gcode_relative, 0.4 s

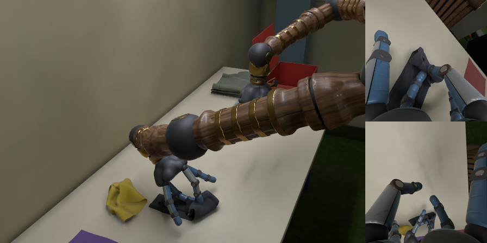R 481 -289 179, 0 1 -100, -44 90 1, 35, tips 0 -27 179, 143 0 160, 0 27 179, -143 0 161. L 574 42 47, -74 5 -67, -67 4 74, 2, tips 0 12 180, 124 0 174, 2 -10 174, -115 0 177. Base. Camera 136 910 870, 42 -77 -47, -89 -46 -4

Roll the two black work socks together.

T1 G91 G1 X0.1 Y-0.6 Z-0.2
T2 G91 G1 X12.6 Y-2.1 Z-4.2 A0.3 B1.9 C0.0 S0.0
